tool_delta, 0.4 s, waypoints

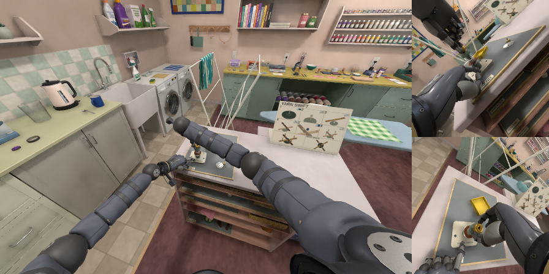R -48 513 547, -1 100 0, 59 0 81, 12, tips 15 28 125, 15 67 125, 6 44 74, -10 40 66, -22 40 59. L -113 626 478, 25 92 31, -56 39 -73, 0, tips 33 -78 95, 29 -110 122, 6 -40 64, -9 -37 59, -22 -37 54. Base. Head -17 40. Camera 629, 0 64 77, 100 0 0

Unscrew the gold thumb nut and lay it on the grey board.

R500502501500499501488t501514496i502488497m500500496r500500496l501500497 L500509512495500501500t500499500i498521505m500500500r500500500l500499500 B500500500 E501500
